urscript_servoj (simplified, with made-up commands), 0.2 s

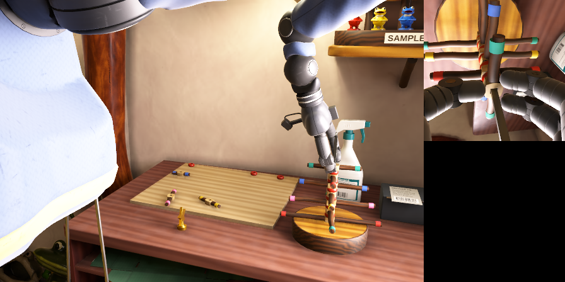R joints 114 57 -131 125 -76 -21 146, 650 -459 201, 24 -30 -92, 97 18 19, 16, tips 0 -22 159, 15 15 159, -15 19 161. Torso joints 778. Base. Camera -331 -591 524, 87 42 -27, 43 -90 0
servoj([1.9912, 0.9917, -2.2897, 2.1739, -1.3216, -0.3743, 2.5554])
rq_move(228)
set_thumb([0.000, -0.022, 0.159])
set_index([0.015, 0.015, 0.159])
set_middle([-0.015, 0.019, 0.161])
set_torso([0.778])
set_base([0.000, 0.000, 0.0000])

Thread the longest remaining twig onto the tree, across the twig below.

servoj([1.9910, 0.9907, -2.2894, 2.1741, -1.3223, -0.3742, 2.5569])
rq_move(212)
set_thumb([0.000, -0.027, 0.159])
set_index([0.015, 0.022, 0.160])
set_middle([-0.015, 0.025, 0.160])
set_base([0.000, 0.000, -0.0005])
